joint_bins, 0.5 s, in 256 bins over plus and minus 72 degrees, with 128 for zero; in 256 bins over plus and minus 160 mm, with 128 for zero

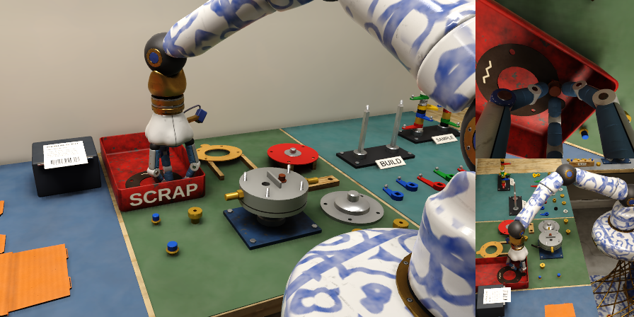R joints 16 64 40 74 -44 57 -138, 625 60 28, 0 0 -100, -98 18 0, 16, tips 0 -18 147, 16 10 147, -10 6 144. Torso joints 572. Base. Camera -65 379 429, 75 -52 -42, -56 -83 3

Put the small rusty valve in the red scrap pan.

129 123 130 128 131 133 127 41 128 128 128 128 128 128 125 130 130 128 128 128 128
